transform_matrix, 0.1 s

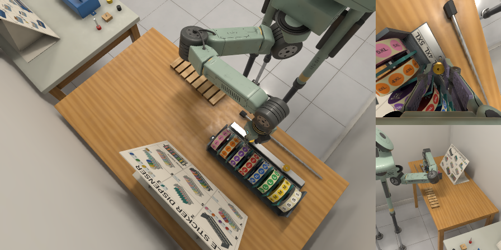R 574 157 71, 0 0 -100, -87 50 0, 23. Base. Camera 896 174 904, -22 -26 -94, -70 72 -3
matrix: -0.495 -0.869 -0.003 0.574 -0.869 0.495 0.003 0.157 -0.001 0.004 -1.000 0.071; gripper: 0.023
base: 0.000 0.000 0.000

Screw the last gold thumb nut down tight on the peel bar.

matrix: -0.496 -0.868 -0.003 0.571 -0.868 0.496 0.003 0.153 -0.001 0.004 -1.000 0.070; gripper: 0.000
